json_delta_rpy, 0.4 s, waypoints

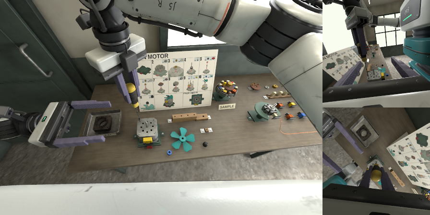R 403 92 1065, 0 0 -100, 75 -67 0, 29. L 328 177 1038, 9 -99 -6, -100 -9 0, 113. Base. Head -1 54. Camera 143 -1 1353, 59 -1 -81, -2 -100 0

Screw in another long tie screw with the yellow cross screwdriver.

{"right": {"position": {"x": 0.0, "y": 0.0, "z": -9.0}, "rotation": {"roll": 0.0, "pitch": 0.0, "yaw": -1.5}, "grip": 0.00}, "left": {"position": {"x": -0.1, "y": 0.2, "z": -0.2}}}
